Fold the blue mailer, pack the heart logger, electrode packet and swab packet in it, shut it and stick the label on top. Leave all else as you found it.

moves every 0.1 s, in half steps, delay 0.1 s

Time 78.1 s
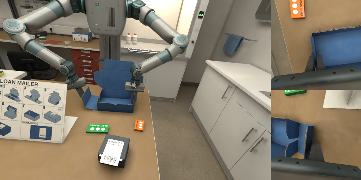C531 R423646438534594501406534499000e328537453 L507645439500600500400500499008e574536470

R532460499
R541452500
R552454500e526488478
R564460501e535492474
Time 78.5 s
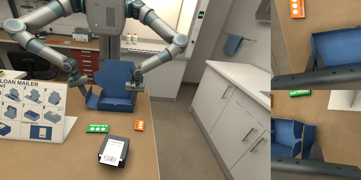C531 R426640438533594500406533499000e331536451 L507645439500600500400500499008e574536470

R571466502e543498473
R564470501e542498476
R545478503e530500485 L499512503
R522484501501500497500e514496492
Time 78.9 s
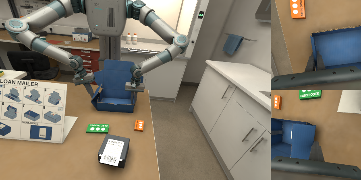C531 R437635438534594500406534499000e337535447 L507645439500600500400500498008e574536470

R490478502500500496500e482486503
R468464501501500491500
R451450501500500489500
R448446500501500487500
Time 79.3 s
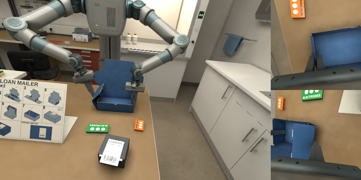C531 R436631438536593500407536499000e336534447 L507645439500600500400500499008e574536470

R463460500500500485500
R485480500501500482500
R513500501500500478500
R530512500501500476540e494524516
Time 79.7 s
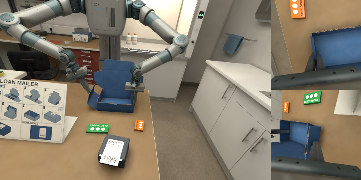C531 R430625438544590500410544499000e325530452 L507645439500600500400500499008e574536470

R530512500500500480540e501520508
R518508501500500489525e503510503
R507502501
R503500501499500498533
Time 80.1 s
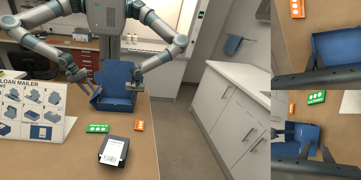C531 R434627438553585501415553499043e324533454 L507645439500600500400500499008e574536470

hold
hold
hold
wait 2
R515510500501500502500
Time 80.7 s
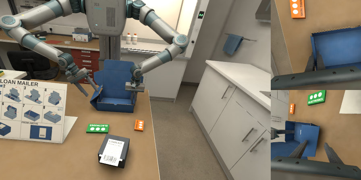C531 R434627438553585500416553499076e324533454 L507645439500600500400500499008e574536470

R534518498500500504500
R566518498501500506500 L498512501
R587512500500500511496e589526458
R586512502500500526500e619514443
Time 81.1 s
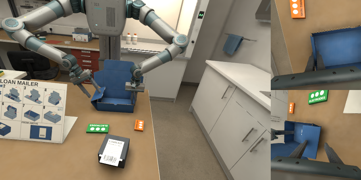C531 R441629438552586501414552499073e329536452 L507645439500600500400500498008e574536470

R569516503499500544495e641498433
R539522501498500551500e639490439
R517526499497500549478
R500530500498500542500
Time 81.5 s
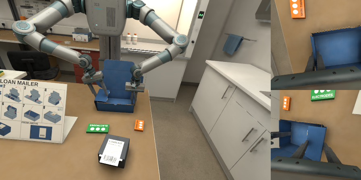C531 R451632438531595501405531499053e349537443 L507645439500600500400500499008e574536470

R494532501498500536497
R489534500500500530500
R487534501500500526494
R485530500499500524500
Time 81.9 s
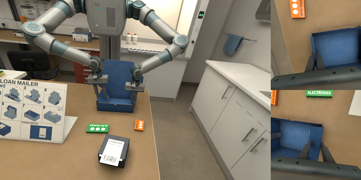C531 R451637438511599500401511499037e364536438 L507645439500600500400500499008e574536470

R483530501500500520490
R481532502499500513500
R483534501501500506490
R485528500
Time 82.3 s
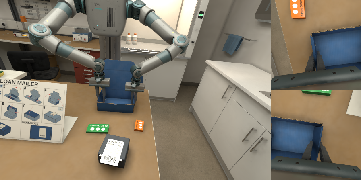C531 R449641438501600500400501499021e371537438 L507645439500600500400500498008e574536470

R492520501501500502491
R494512501501500502482
R498508501500500500500
hold
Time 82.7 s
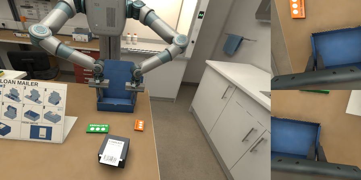C531 R447643438500600500400500499008e371539438 L507645439500600500400500498008e574536470

hold
hold
R500508500499500498505 L498504501500500500528
L498490501
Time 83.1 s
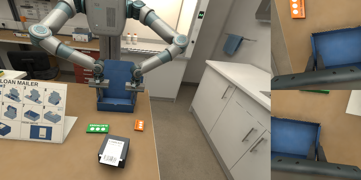C531 R447643438500600500400500499008e371539438 L507646439500600500400500499026e574536470

L500444500
L500394500
L499364503e532428497
L490362502502502504500e528424495
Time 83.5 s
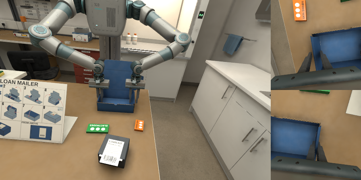C531 R448644438500600500400500498008e371539438 L507633439500600500400500498036e578530470

L445398489512506528500
L392442472522510556500
L352476459527512578500
L335486451529512588495
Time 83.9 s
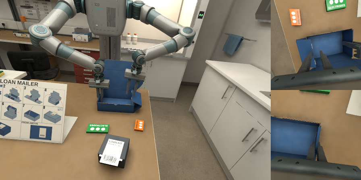C531 R448644438500600500400500499008e371539438 L497621436483598507402482501036e579524469

L329486447528512590500
L334486447527510589495
L344492456521508576500
L357504470515506556495
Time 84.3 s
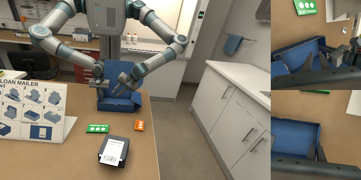C531 R448644438500600500400500499008e371539438 L471619428440576525422438501026e571535466

L369516484508502534500
L385528495503500516495
L421536499
L457540501499500503495
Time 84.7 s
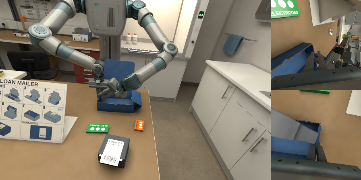C531 R448644438500600500400500499008e371539438 L450622425427561530435424499016e556549462

R499512503 L487538501
R499518503 L500532500500500500497
R499526503 L503538501
R499532503e509514505 L503542501499498498497
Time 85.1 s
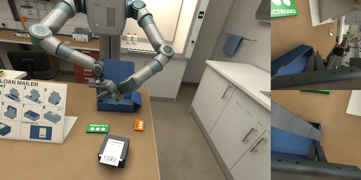C531 R448644438500600500400500499008e371539438 L448626425426560531437423499004e551553462

R499536503 L503550501
R499542503 L503552501
hold
R499534503502500499505
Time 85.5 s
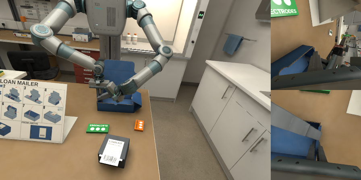C531 R448645438500600499400500499009e372539439 L448627425424558530439421499000e549555463

L503550501
hold
hold
L501548502501498487500
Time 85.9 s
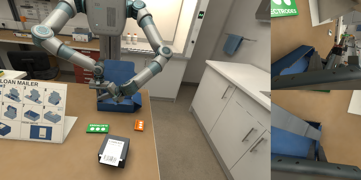C531 R448646438500600499400500499009e373540439 L448627425424557530440420499000e549556463

hold
hold
hold
L501544502
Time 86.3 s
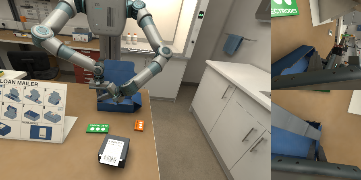C531 R448647438500600499400500499009e372540439 L448628425424557531440420499000e549556463

R499510503502500499510
R500494500502500499505
R501484497
R500478496
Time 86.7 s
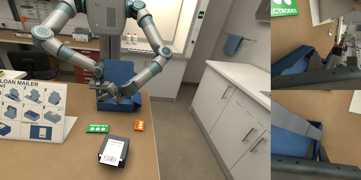C531 R448647438500600500400500499019e373541439 L448628425424557531440420499000e549556463

hold
hold
hold
hold
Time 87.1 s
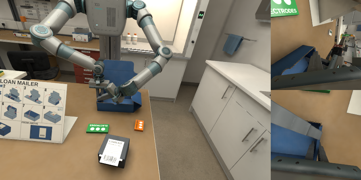C531 R448645438500600500400500499014e372539438 L448628425424557531440420499000e549556463

hold
hold
hold
hold
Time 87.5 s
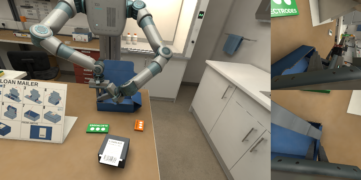C531 R448645438500600500400500499014e372539438 L448628425424557531440420499000e549556463

R498502496
hold
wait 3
L501500502499500487500
R499500498 L506462499
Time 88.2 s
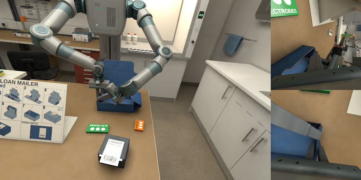C531 R448645438500600500400500499014e372539438 L448628425424557531440420499000e549556463

L548438501498500486500
L597424504494498485500
L642434518486492467500
R487508510503502501513 L674446526475486446500
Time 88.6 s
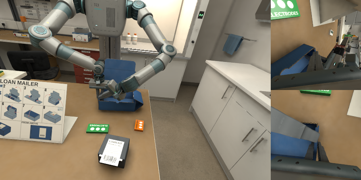C531 R450643436501600499400501498018e374538437 L455621425428563529434425500000e561546464

L690452528468482429500
R488512503 L689456530466478425500
L674472537471480438500e594396558
L674482537477484457500e591422581
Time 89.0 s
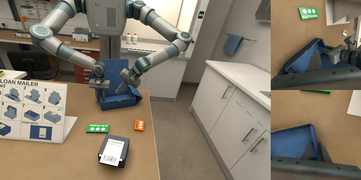C531 R448645437500600500400500499029e372539438 L481614429451586513413450502000e578529469

R501500502500500500500 L672496537486490482500e591446607
L664510539493496503540e584466621
L628538535499498518540e562490604
L587562526500500526540e536512574
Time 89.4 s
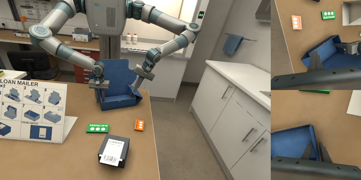C531 R448645437500600500400500499029e372539438 L509613434465594500406465500006e593518486

L543556514500500520533
L518536506498500512500
L505512502
hold
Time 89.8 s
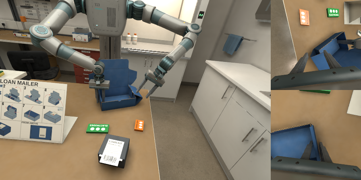C531 R448645437500600500400500499029e372539438 L520621437454589500411454500069e598519495

hold
hold
hold
hold
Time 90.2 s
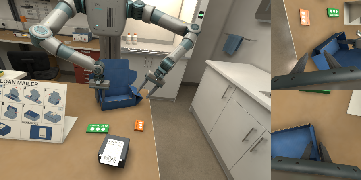C531 R448645437500600500400500499029e372539438 L521622438453588500412453500069e598519496

hold
hold
R497498503 L496498502
R496498506 L494498502
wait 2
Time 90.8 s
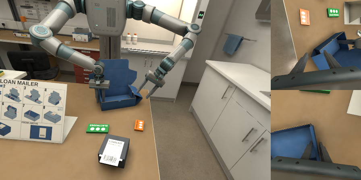C531 R448645437500600500400500499029e372539438 L521622438453588500412453500069e598519496

hold
hold
R500498500500480500500
R499498498500462500500
R500498496500446500500
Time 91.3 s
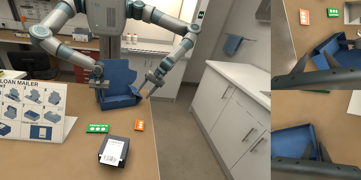C531 R448645438500600500400500497029e372539438 L520622438453588500412453500069e598519496

R500498496500444500500
R499498498500458500500e512482493
R498498501500478500495
R498498501
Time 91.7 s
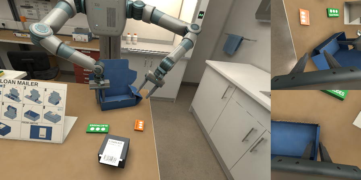C531 R448645437500600500406500467029e374535437 L520622438453588500412453500069e598519496

R496500502500498500495
hold
R498498501499500498495
hold
